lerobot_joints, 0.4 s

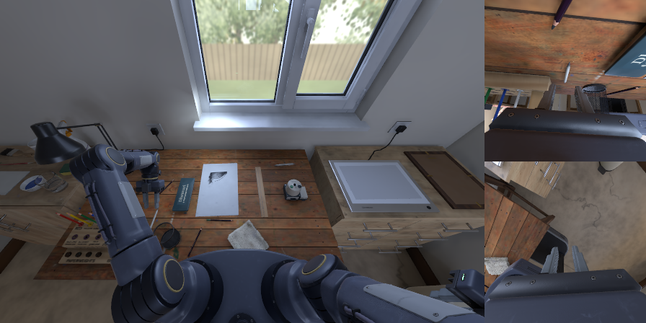R joints 53 -25 -30 119 -16 63 -28, 36 -471 284, 0 0 -100, -76 -64 0, 27. L joints 26 59 -2 69 -32 89 -8, 379 428 61, -71 1 -71, -1 -100 0, 38. Torso joints 520. Base. Head 0 50. Camera 49 1 780, 64 0 -77, 0 -100 0
{"right_j1.pos": 52.9, "right_j2.pos": -25.0, "right_j3.pos": -29.8, "right_j4.pos": 119.4, "right_j5.pos": -16.3, "right_j6.pos": 63.1, "right_j7.pos": -27.8, "right_grip.pos": 25, "left_j1.pos": 26.5, "left_j2.pos": 59.1, "left_j3.pos": -1.7, "left_j4.pos": 68.8, "left_j5.pos": -31.9, "left_j6.pos": 89.5, "left_j7.pos": -8.4, "left_grip.pos": 34, "t1.pos": 520.4, "forward.pos": 0.0, "left.pos": 0.0, "turn_left.pos": 0.0, "pan.pos": 0.0, "tilt.pos": 49.9}

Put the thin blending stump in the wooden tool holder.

{"right_j1.pos": 52.9, "right_j2.pos": -25.0, "right_j3.pos": -29.8, "right_j4.pos": 119.4, "right_j5.pos": -16.3, "right_j6.pos": 63.1, "right_j7.pos": -27.8, "right_grip.pos": 25, "left_j1.pos": 27.3, "left_j2.pos": 59.7, "left_j3.pos": -2.3, "left_j4.pos": 72.9, "left_j5.pos": -33.1, "left_j6.pos": 84.7, "left_j7.pos": -7.7, "left_grip.pos": 21, "t1.pos": 520.4, "forward.pos": 0.0, "left.pos": 0.0, "turn_left.pos": 0.0, "pan.pos": -0.1, "tilt.pos": 49.9}
